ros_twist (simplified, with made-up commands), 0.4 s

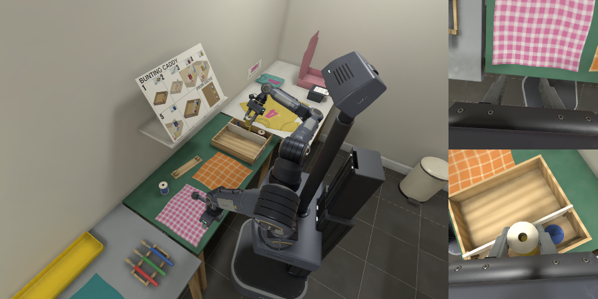R 340 -506 132, 34 47 -82, 81 -59 -1, 42. L 349 197 126, 20 -5 -98, -26 -97 0, 55. Base. Camera 167 640 1065, 19 -67 -72, -96 -29 2

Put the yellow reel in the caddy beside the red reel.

right_twist: {linear: {x: -0.024, y: -0.038, z: -0.023}, angular: {x: 0.00, y: -0.02, z: 0.03}}
right_gripper: {position: 0.033}
left_twist: {linear: {x: 0.000, y: 0.000, z: 0.000}, angular: {x: 0.00, y: 0.00, z: 0.00}}
left_gripper: {position: 0.055}
cmd_vel: {linear: {x: 0.000, y: 0.000}, angular: {z: 0.000}}
